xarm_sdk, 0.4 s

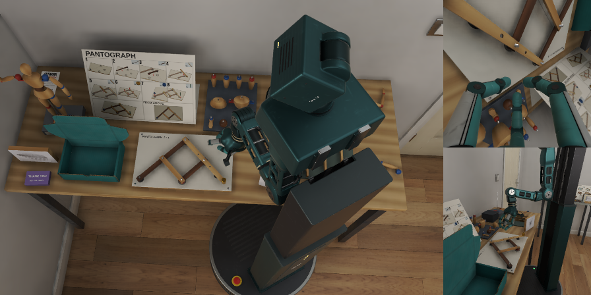R 342 62 885, 49 35 -80, 82 12 55, 26, tips 0 -22 153, 18 11 152, -18 10 152. Base. Camera -245 355 2328, 36 -19 -92, -48 -88 0
arm.set_servo_cartesian([342.4, 61.6, 885.4, 145.4, -13.2, 107.1])
arm.set_gripper_position(148)
arm.move_thumb(0.0, -21.6, 152.7)
arm.move_index(18.2, 10.5, 152.2)
arm.move_middle(-18.0, 10.4, 152.3)
base.move(0.0, 0.0, 0.0)

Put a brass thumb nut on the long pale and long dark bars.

arm.set_servo_cartesian([297.2, -31.0, 883.7, 148.1, -6.2, 126.5])
arm.move_thumb(0.0, -21.2, 153.1)
arm.move_index(18.6, 10.6, 152.3)
arm.move_middle(-18.3, 10.4, 152.5)
